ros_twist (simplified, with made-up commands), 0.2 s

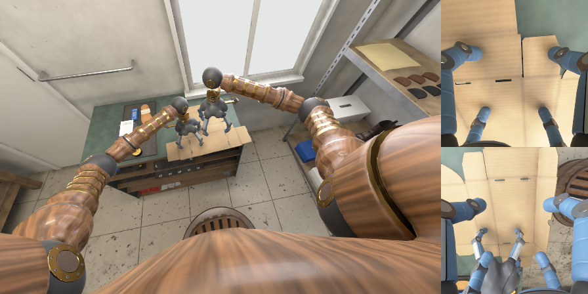R 621 -99 176, -2 1 -100, -71 71 2, 129, tips 0 -74 179, 75 0 179, 0 75 179, -75 0 179. L 669 56 20, -1 0 -100, 73 69 -1, 148, tips 0 84 179, 83 2 179, 0 -84 179, -83 -1 178. Base. Camera 101 -16 841, 48 -11 -87, -22 -98 0

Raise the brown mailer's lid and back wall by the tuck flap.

right_twist: {linear: {x: 0.000, y: 0.000, z: 0.000}, angular: {x: 0.00, y: 0.00, z: 0.00}}
right_gripper: {position: 0.129}
right_thumb: {thumb_x: 0.000, thumb_y: 0.000, thumb_z: 0.000}
right_index: {index_x: 0.000, index_y: 0.000, index_z: 0.000}
right_middle: {middle_x: 0.000, middle_y: 0.000, middle_z: 0.000}
right_ring: {ring_x: 0.000, ring_y: 0.000, ring_z: 0.000}
left_twist: {linear: {x: 0.000, y: 0.000, z: 0.000}, angular: {x: 0.00, y: 0.00, z: 0.00}}
left_gripper: {position: 0.148}
left_thumb: {thumb_x: 0.000, thumb_y: 0.000, thumb_z: 0.000}
left_index: {index_x: 0.000, index_y: 0.000, index_z: 0.000}
left_middle: {middle_x: 0.000, middle_y: 0.000, middle_z: 0.000}
left_ring: {ring_x: 0.000, ring_y: 0.000, ring_z: 0.000}
cmd_vel: {linear: {x: 0.000, y: 0.000}, angular: {z: 0.00}}
